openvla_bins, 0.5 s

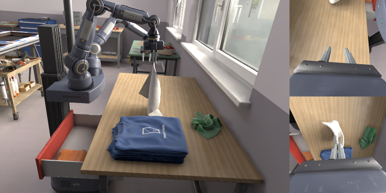R 55 -203 1175, 3 93 37, 100 -2 -4, 3. L 14 -306 1688, -6 96 -26, -100 -6 -2, 44. Base. Camera 1421, 7 -91 -41

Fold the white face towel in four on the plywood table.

124 70 141 119 123 131 3 127 141 103 108 126 129 101 128 128 128
